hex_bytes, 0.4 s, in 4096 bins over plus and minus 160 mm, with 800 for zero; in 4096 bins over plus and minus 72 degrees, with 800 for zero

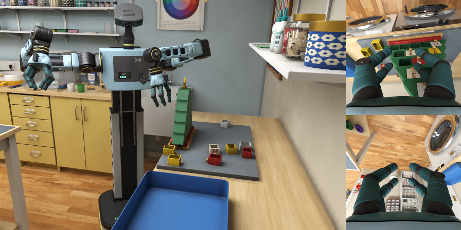R -549 237 1121, 1 91 -42, 100 0 1, 22, tips 18 -19 131, 19 20 131, -19 19 131, -19 -19 131. L -37 327 1258, 24 97 -7, 33 -1 95, 46, tips 19 32 131, 19 -31 131, -19 -31 131, -19 31 131. Base. Camera 1417, 1 30 95, 100 -2 0

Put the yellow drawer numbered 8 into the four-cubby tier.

800800800800800800CC680080080080080080080080080080080080043C53F8B98608399BD92F800800800800800800800800800800800800800800800
